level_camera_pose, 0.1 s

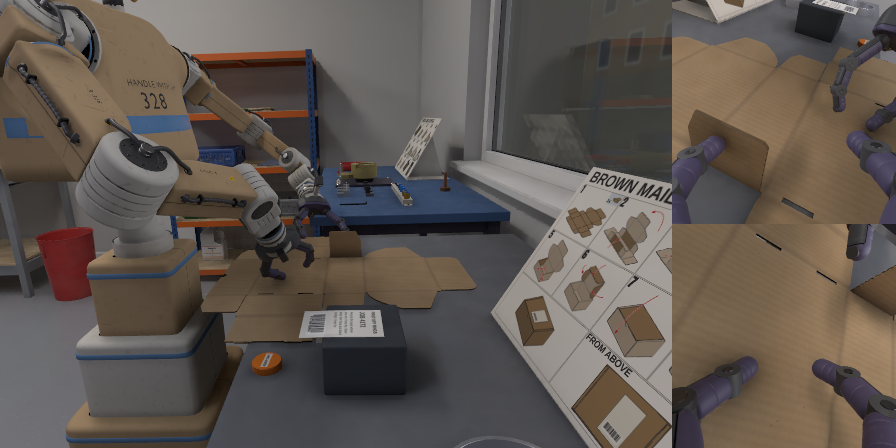R -106 336 865, 17 74 65, 90 -38 20, 43, tips 0 -29 145, 0 31 147. L -37 294 991, 27 47 -84, -91 -17 -39, 98, tips 0 58 146, 0 -56 147. Base. Camera 364, -1 26 97, 100 3 0
R473584466517574565590462520043t500500500i500500500 L491573498527547416409483461098t500500500i500500500 B500500500

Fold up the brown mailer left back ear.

R473586466518574564590461520055t500487503 L491574498527547416409483461100i500498499
